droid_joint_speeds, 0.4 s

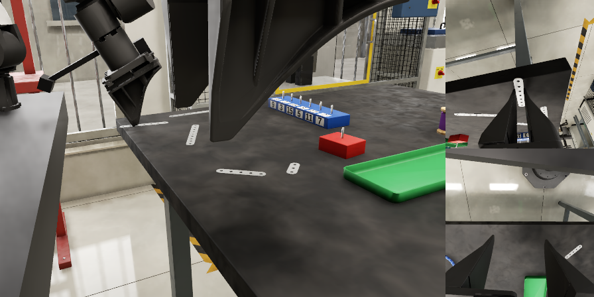R joints 13 0 110 71 89 12, 279 -238 136, 0 2 -100, 0 100 2, 75. L joints 23 -13 152 15 99 17, 283 219 14, 46 -3 -89, 6 100 0, 12. Camera 216 -453 186, 32 89 -34, 94 -34 -2

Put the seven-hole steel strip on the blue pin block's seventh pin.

[0.00, 0.00, 0.00, 0.00, 0.00, 0.00, 0.00, 0.08, -0.01, -0.02, 0.13, 0.14, 0.35, 0.86]
